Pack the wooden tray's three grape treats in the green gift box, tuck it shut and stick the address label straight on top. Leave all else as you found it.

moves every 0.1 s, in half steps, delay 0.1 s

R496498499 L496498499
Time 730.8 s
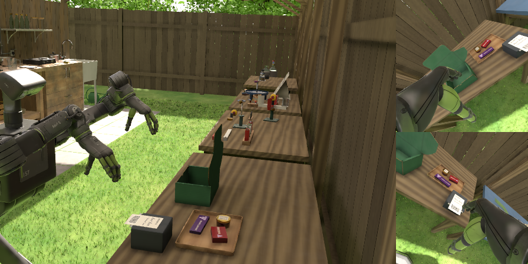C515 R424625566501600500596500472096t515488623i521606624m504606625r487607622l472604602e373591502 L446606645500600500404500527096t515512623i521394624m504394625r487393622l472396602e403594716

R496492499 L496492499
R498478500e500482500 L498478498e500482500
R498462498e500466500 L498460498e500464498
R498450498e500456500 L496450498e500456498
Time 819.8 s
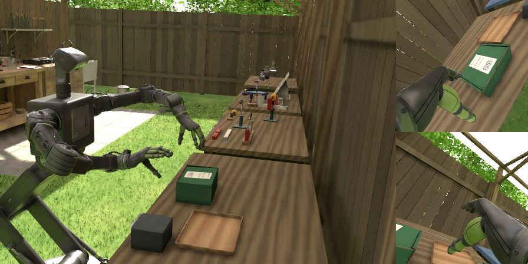C515 R473633618590540487537410479096t515488623i521604625m504606625r488607622l472605602e390613563 L497634696507600497422507562096t515512623i521398625m504394625r488393622l472396602e437591778

hold
hold
hold
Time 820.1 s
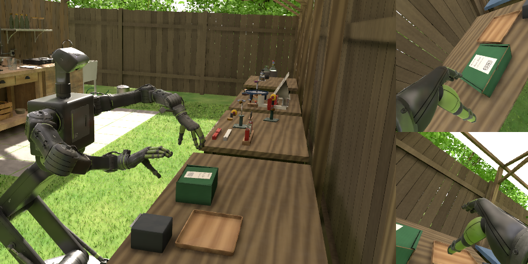C515 R473633618590540487537410479096t515488623i521604625m504606625r488607622l472605602e390613563 L497634695507600497422507562096t515512623i521398625m504394625r488393622l472396602e437591778

hold
hold
hold
hold
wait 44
done
